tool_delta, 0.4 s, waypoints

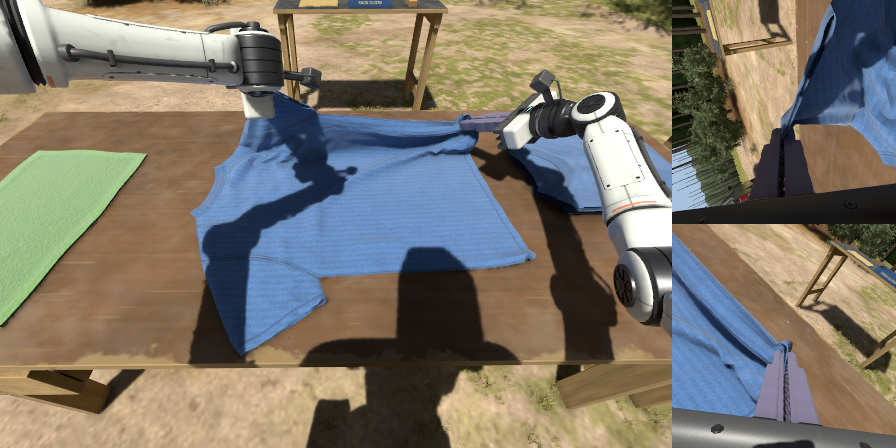R 324 359 643, -42 48 77, 74 -31 59, 3. L -176 248 599, -30 44 84, 7 89 -44, 3. Base. Head 0 49. Camera 1246, 0 75 66, 100 0 0

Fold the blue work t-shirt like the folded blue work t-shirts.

R488488484510500470497 L492543457489490492497 B500500500
